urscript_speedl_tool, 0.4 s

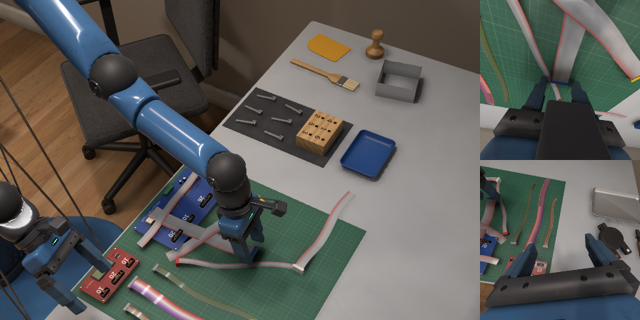R -310 1008 613, 63 71 -33, -26 -20 -94, 94. L -17 1113 762, 18 98 -9, 45 0 89, 51. Camera 1946, -3 74 67, 100 4 0

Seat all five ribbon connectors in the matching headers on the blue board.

speedl(in_tool([0.000, 0.000, 0.000, 0.00, 0.00, 0.00]), a=5) # right
rq_move(0) # right
speedl(in_tool([-0.001, -0.002, 0.018, 0.00, 0.00, 0.00]), a=5) # left
rq_move(118) # left
